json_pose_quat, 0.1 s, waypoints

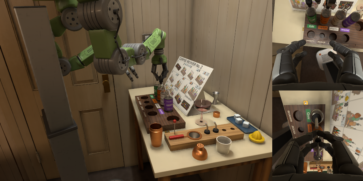R 514 55 188, 1 0 -100, 92 -38 1, 0, tips 18 -8 146, 18 5 146, -18 10 145, -18 -8 145. L 356 125 217, 40 -13 -91, -31 -95 0, 64, tips 18 40 146, 18 -40 146, -18 -39 146, -18 40 146. Base. Camera -155 -800 529, 46 81 -36, 85 -52 -7
{"right": {"position": [0.514, 0.055, 0.188], "rotation": [0.005, 0.832, 0.555, 0.005], "gripper": 0.000, "thumb": [0.018, -0.008, 0.146], "index": [0.018, 0.005, 0.146], "middle": [-0.018, 0.010, 0.145], "ring": [-0.018, -0.008, 0.145]}, "left": {"position": [0.356, 0.125, 0.217], "rotation": [0.032, 0.965, -0.151, 0.214], "gripper": 0.064, "thumb": [0.018, 0.040, 0.146], "index": [0.018, -0.040, 0.146], "middle": [-0.018, -0.039, 0.146], "ring": [-0.018, 0.040, 0.146]}, "base": [0.000, 0.000, 0.000]}

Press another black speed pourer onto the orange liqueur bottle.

{"right": {"position": [0.512, 0.055, 0.177], "rotation": [-0.005, 0.832, 0.555, 0.002], "thumb": [0.018, -0.005, 0.145], "index": [0.018, 0.002, 0.145], "middle": [-0.018, 0.005, 0.145], "ring": [-0.018, -0.004, 0.144]}, "left": {"position": [0.358, 0.126, 0.216], "rotation": [0.032, 0.965, -0.151, 0.213], "index": [0.018, -0.041, 0.146], "middle": [-0.018, -0.040, 0.146], "ring": [-0.018, 0.041, 0.146]}}
